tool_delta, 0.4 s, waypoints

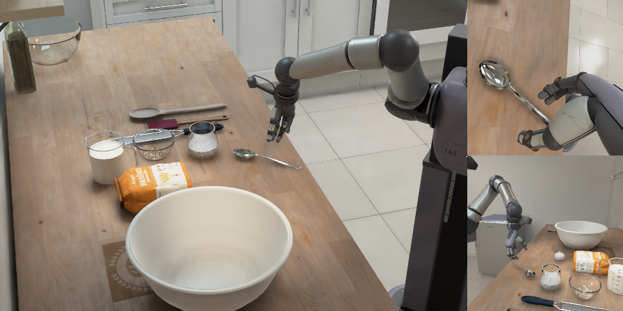R 93 1056 1688, -30 86 -42, 30 50 81, 49, tips 13 7 104, 20 68 106, 5 71 105, -9 33 55. Camera 2038, -1 55 84, 100 1 0

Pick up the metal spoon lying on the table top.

R501513517500500500473t500515500i500489500m500488500r500500500
